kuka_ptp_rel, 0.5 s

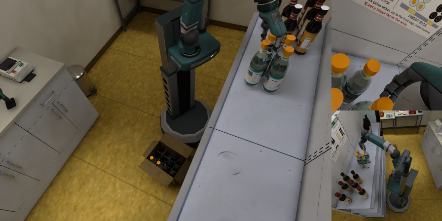R joints -2 3 71 78 7, 530 34 1518, -16 6 -99, 99 -6 -16, 25, tips 15 25 124, 20 65 125, 3 66 125. Torso joints 789. Base. Camera 900 -599 2104, -49 21 -85, 53 84 -10

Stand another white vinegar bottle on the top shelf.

PTP_REL {A1 -1.33, A2 0.14, A3 1.26, A4 -2.33, A5 -0.54}
GRIP(10.0)
